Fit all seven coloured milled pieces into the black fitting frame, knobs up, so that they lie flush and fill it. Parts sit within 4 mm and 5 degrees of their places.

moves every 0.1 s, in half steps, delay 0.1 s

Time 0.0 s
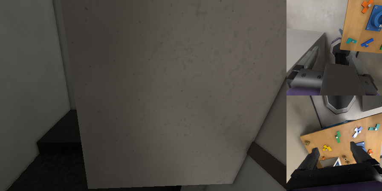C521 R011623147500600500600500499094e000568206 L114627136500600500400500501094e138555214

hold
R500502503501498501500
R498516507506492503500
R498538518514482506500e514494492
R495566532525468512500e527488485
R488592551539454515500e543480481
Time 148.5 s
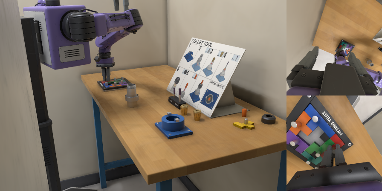C519 R445613655500600500402500517012e488526591 L469519700500600500559500419094e396461657

R500502500500500500510
R500502500500500500507
R500500500
R500490500
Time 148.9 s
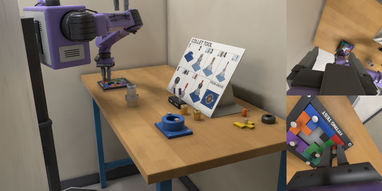C519 R445613655500600500402500517019e488526591 L469519700500600500559500419094e396462657

R499474498
R502446495e512468489
R507416487e523454479
R527394465502504499500e543436457
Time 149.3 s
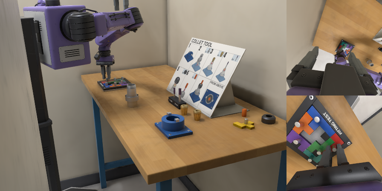C519 R446607655500600500402500517019e489522589 L469519700500600500559500419094e396461657

R546386437502508499513e559420432
R569398404502514499500e576416400
R585416379502518499500e581424377
R596446367502520499500e583446358
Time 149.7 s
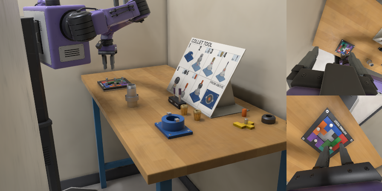C519 R454591643500600502403500523032e500510577 L469519700500600500559500419094e396461657

R601470359502520499500e574462347
R603488358500520500500e565478338
R605496357500520500500e551488332
R606500359499520498500e540500322
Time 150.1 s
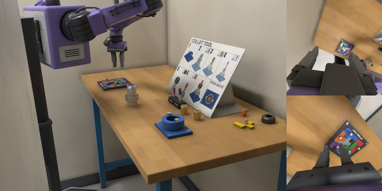C519 R471587623501600504406499533032e511505553 L469519700500600500559500419094e396461657

R608502358501522497500e522508318
R609502360501522497500e507516310
R610502362502522499500e488528309
R610500363500520500500e471538311
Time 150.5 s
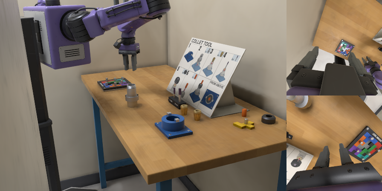C519 R488587602502600505410500543032e514507524 L469519700500600500559500419094e396461657

R610502363499520498500e454548318
R613502364499520498500
R613502364501520497500
R614502366501520497500
